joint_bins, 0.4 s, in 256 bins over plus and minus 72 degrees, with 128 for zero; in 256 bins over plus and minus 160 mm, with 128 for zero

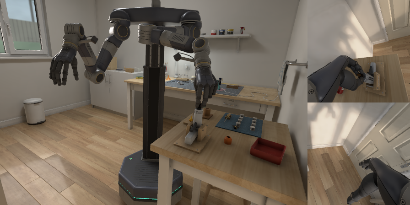R joints 57 36 -37 110 32 -98 -2, 473 -340 212, 0 0 -100, 100 0 0, 96, tips 15 -12 123, 21 106 124, 4 106 125, -13 107 122, -28 104 102. L joints -50 84 105 100 -48 -56 -63, 539 199 150, -1 0 -100, -100 -4 1, 8, tips 15 -34 124, 25 -56 125, 5 -58 125, -10 -42 57, -21 -41 52. Torso joints 628. Base. Camera 1178 46 335, -96 -3 -28, -4 100 3

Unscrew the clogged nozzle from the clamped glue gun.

127 129 129 128 128 127 129 255 128 128 128 128 128 128 128 128 128 128 128 128 128 128 128 119 139 136 122 71 162 214 0 128 128 128 128 128 128 128 128 128 128 128 128 128 127 127 125 128 128 128
